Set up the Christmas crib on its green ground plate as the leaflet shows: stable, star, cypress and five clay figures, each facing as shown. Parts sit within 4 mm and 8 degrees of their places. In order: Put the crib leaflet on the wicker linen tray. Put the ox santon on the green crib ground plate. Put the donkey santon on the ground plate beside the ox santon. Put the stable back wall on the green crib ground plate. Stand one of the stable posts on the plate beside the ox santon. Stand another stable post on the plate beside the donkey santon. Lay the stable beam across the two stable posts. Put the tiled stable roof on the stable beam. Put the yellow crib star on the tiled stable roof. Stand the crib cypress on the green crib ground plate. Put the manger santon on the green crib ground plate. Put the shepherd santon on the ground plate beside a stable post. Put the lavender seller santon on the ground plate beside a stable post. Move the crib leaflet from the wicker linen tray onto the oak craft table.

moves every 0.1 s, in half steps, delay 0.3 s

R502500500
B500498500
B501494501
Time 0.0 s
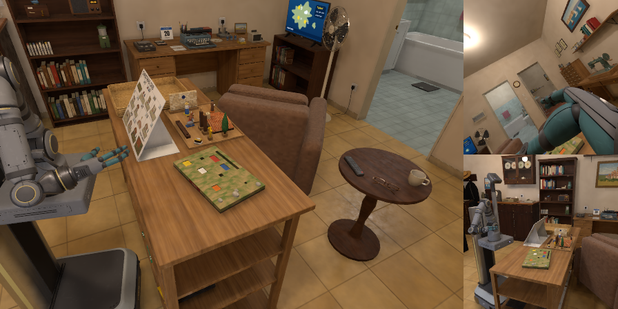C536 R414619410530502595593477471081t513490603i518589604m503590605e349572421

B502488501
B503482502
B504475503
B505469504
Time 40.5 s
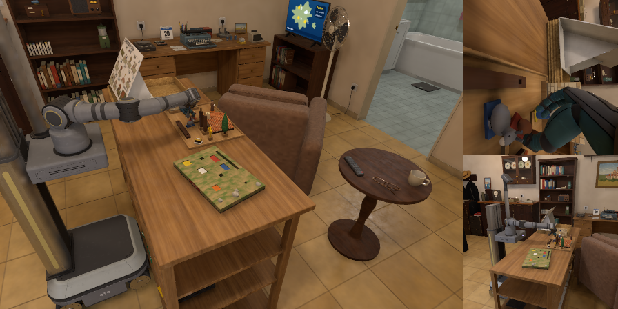C536 R447681586531584545418500557039t513514604i518566605m503566605e401631496

R504512508
hold
hold
R500500500
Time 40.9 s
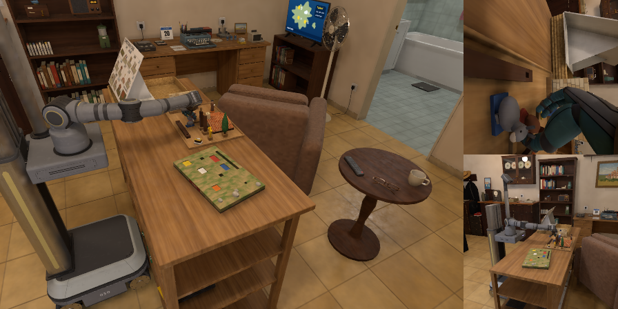C536 R449685588531584545418500557039t513514604i518566605m503566605e400634501

Rt500503500i500497500m500497500
Rt500505500i500495500m500495500
Rt500505500m500495500
Rt500504500i500495500m500495500
Rt500504500i500496500m500495500
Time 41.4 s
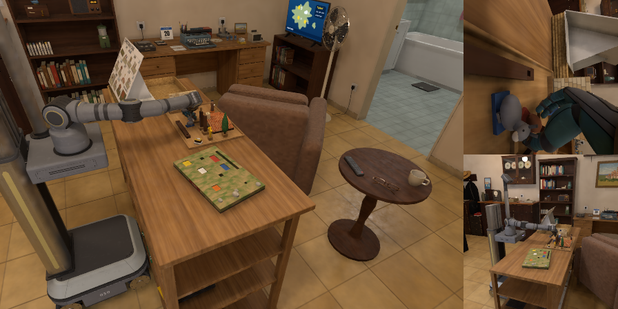C536 R449685588531584545418500557037t513515604i518564605m503564605e400635502

Ri500496500m500495500
Rt500503500i500496500m500495500
Rt500504500i500496500m500495500
Ri500496500m500495500
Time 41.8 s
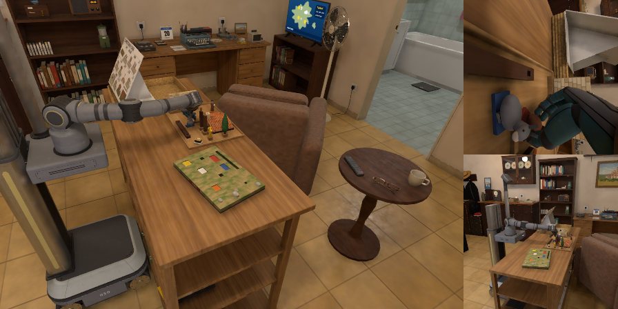C536 R449685588531584545418500557025t513520604i518558605m504558605e400635502

Rt500499500i500496500m500500499
Ri500496500m500501499
Rt500502500i499500500m500498500
Rt500507499i500499499m500497500
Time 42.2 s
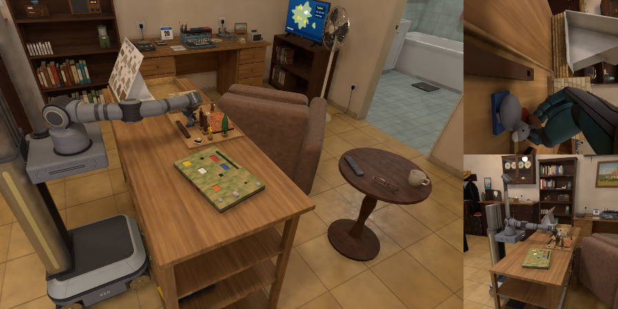C536 R449685588531584545418500557019t513522605i518554605m503554606e400635502

hold
Rm500497499
Rt500505499i500498500
hold
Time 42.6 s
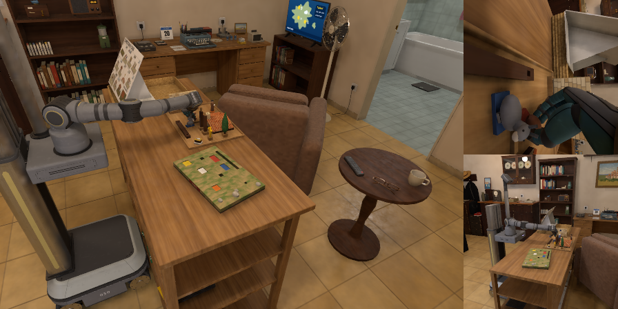C536 R449685588531584545418500557019t513522605i518553605m503553606e400635502

hold
R500488500
R500474498502504500500
R502454496502510500500e503484476
R503438492502518500500e502468464
R507420482502528502500e499454448
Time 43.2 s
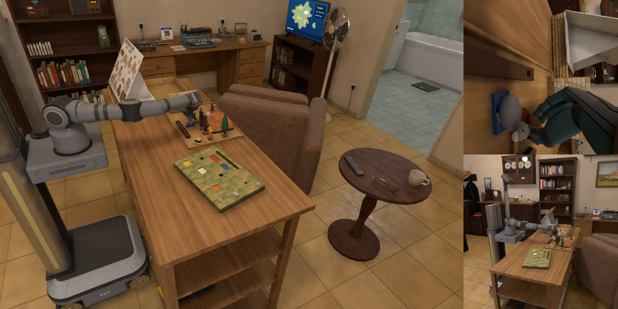C536 R449685588531584545418500557018t513522605i518553605m503553606e400635502

R508404471504536502500e494438432
R512398459506542502500
R515400449506546502500
R518408441506548502500
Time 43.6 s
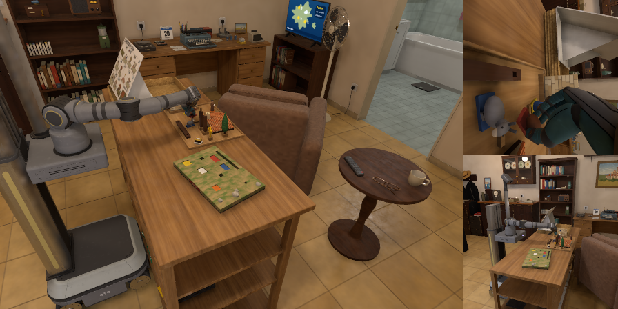C536 R450677587535584543423500564018t513523605i518553605m503553605e400630497

R522416433506550502500
R525428426506550500500
R527438422504550500500
R529448420504548500500
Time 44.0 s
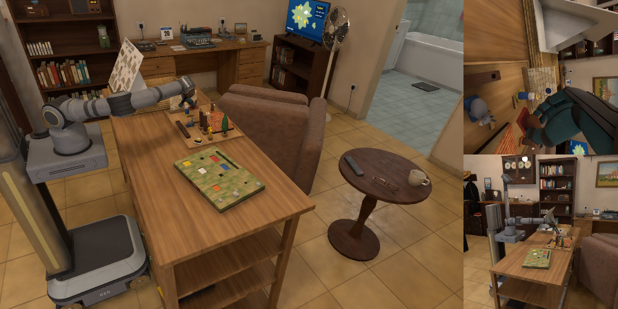C536 R452661580544583535440497580018t513523605i518553605m503553605e398619485

R531456418504548500500
R533466416506550500500
R533472414506550498500
R533478414504550498500
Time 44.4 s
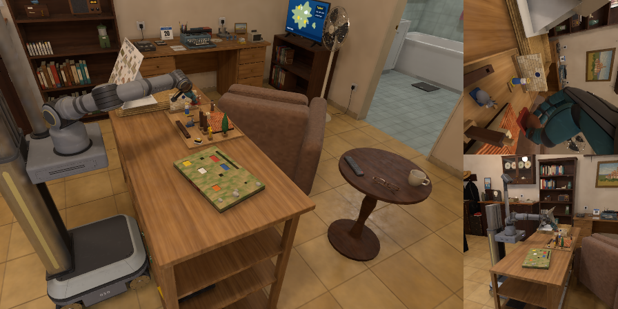C536 R457650568552582524464495593018t513523605i518553605m503553605e391608475

R533484412504550498500
R535490412504550498500
R535494412504550498500
R535498414504550496500
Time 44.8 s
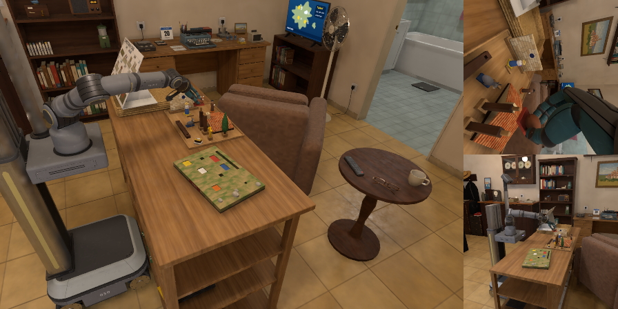C536 R462645554558581512491492599018t513523605i518553605m503553605e383598469

R535502414504550496500
R535508414504550496500
R537512412502550496500
R537518412502550496500
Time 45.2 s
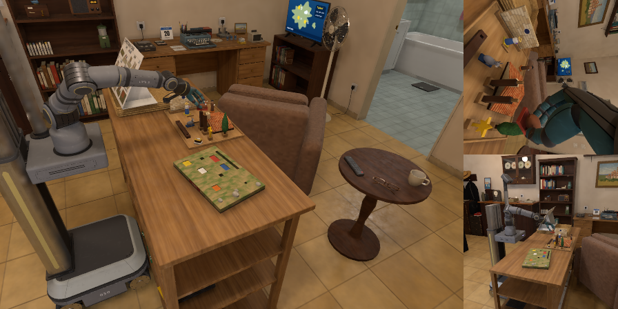C536 R467644540560580497518490598018t513523605i518553605m503553605e375590470

R537522412502550496500
R537528412502552496500
R535536412502552494500
R535544414502552494500
